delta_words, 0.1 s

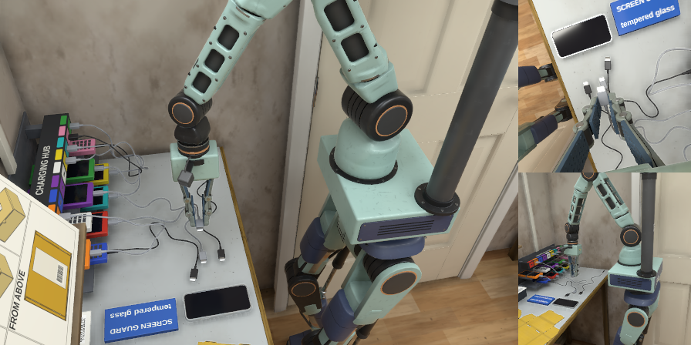R -109 799 731, 1 99 -10, -99 0 -17, 16. Base. Camera 929, 2 67 74, 100 -3 0

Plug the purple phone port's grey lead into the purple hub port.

R left 39 up 31 away 8 tipnear 1 cw 16 close 16
